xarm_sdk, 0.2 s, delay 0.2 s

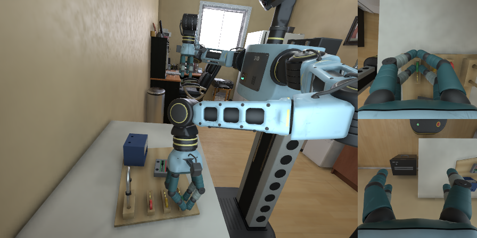R 390 -129 287, 0 0 -100, 0 100 0, 112, tips 19 -66 131, 19 66 131, -19 66 131, -19 -66 131. L 418 420 47, -5 30 -95, 99 17 0, 0, tips 19 6 131, 19 -7 131, -19 -9 131, -19 9 132. Base. Camera 478 715 394, -9 -92 -39, -99 5 9
right.set_servo_cartesian([390.4, -128.7, 286.5, -179.9, -0.1, -179.9])
right.set_gripper_position(850)
right.move_thumb(18.6, -65.9, 131.1)
right.move_index(18.6, 65.7, 131.2)
right.move_middle(-18.6, 65.7, 131.2)
right.move_ring(-18.6, -65.7, 131.2)
left.set_servo_cartesian([417.8, 420.2, 46.9, -179.9, -17.8, 99.6])
left.set_gripper_position(0)
left.move_thumb(18.6, 5.6, 130.7)
left.move_index(18.6, -7.1, 130.9)
left.move_middle(-18.6, -9.1, 131.4)
left.move_ring(-18.6, 9.0, 131.7)
base.move(0.0, 0.0, 0.0)

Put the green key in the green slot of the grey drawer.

right.set_servo_cartesian([390.1, -128.7, 286.7, -180.0, -0.1, -179.9])
left.set_servo_cartesian([419.9, 413.0, 76.9, -179.9, -17.7, 85.6])
left.move_thumb(18.6, -1.2, 126.6)
left.move_index(18.6, 4.4, 124.7)
left.move_middle(-18.6, 5.3, 125.0)
left.move_ring(-18.6, -6.3, 124.2)
base.move(-0.2, 0.1, 0.0)
